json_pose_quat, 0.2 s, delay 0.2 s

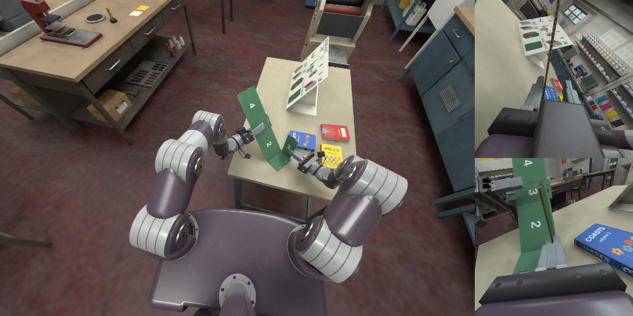R 523 -221 863, 69 70 -17, 71 -71 0, 2. L 597 -40 948, 71 -71 0, -51 -52 69, 40. Base. Camera 10 6 1627, 51 5 -86, 10 -99 0
{"right": {"position": [0.523, -0.221, 0.863], "rotation": [0.246, -0.707, -0.294, -0.594], "gripper": 0.002}, "left": {"position": [0.597, -0.040, 0.948], "rotation": [0.492, 0.707, -0.010, 0.508], "gripper": 0.040}, "base": [0.000, 0.000, 0.000]}

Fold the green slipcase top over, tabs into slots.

{"right": {"position": [0.523, -0.222, 0.862], "rotation": [0.245, -0.708, -0.295, -0.593], "gripper": 0.000}, "left": {"position": [0.590, -0.044, 0.949], "rotation": [0.462, 0.706, -0.050, 0.534], "gripper": 0.016}}
